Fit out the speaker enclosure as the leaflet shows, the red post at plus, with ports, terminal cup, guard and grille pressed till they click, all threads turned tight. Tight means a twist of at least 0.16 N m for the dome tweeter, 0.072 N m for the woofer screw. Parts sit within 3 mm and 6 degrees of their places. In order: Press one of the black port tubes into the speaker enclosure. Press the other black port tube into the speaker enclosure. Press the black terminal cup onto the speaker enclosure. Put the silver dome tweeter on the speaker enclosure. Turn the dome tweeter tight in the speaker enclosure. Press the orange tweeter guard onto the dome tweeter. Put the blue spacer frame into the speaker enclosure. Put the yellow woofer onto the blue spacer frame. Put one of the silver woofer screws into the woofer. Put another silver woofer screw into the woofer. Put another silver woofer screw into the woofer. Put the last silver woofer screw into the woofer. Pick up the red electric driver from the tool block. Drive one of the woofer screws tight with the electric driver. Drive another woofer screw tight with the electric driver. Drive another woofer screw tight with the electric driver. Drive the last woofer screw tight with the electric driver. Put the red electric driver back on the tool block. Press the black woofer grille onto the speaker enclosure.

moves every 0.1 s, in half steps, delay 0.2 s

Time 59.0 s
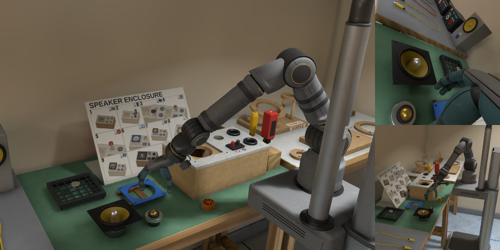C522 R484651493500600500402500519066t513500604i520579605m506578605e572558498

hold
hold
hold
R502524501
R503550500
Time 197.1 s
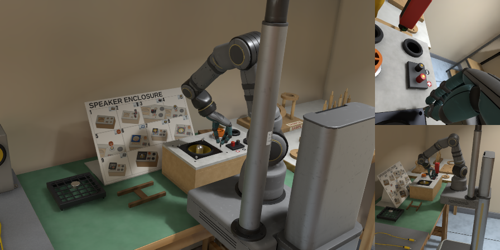C522 R535642558500600501599500483002t512531605i520545606m506547606e541550504

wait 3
R502500501
hold
hold
R502500501502500501500
R502500504503500503500
hold
hold
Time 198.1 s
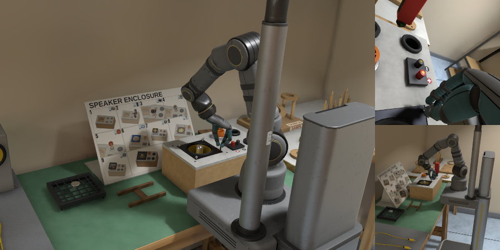C522 R536642558499600502598501483002t512531605i520545606m506547606e542550504

hold
R500500500
R500502500
R500506500
R500508503
R500510503
R502508501
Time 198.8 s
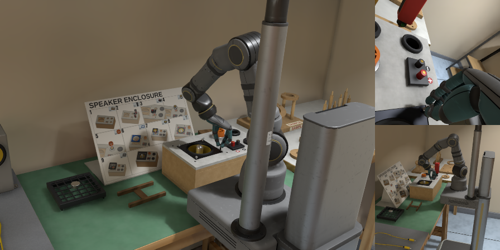C522 R536643558499600502598501483002t512531605i520545606m506547606e542550504

R500506497
R498504496
hold
hold
hold
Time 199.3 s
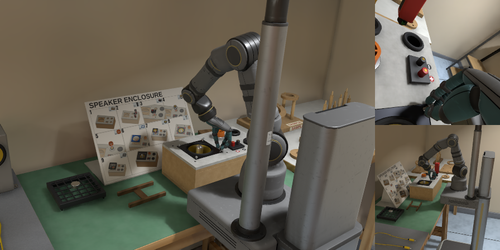C522 R535645557499600502598501483002t512531605i520545606m506547606e541550504

hold
R502504501
R501508498
R501512498
R500512500
R500512503
R502510504
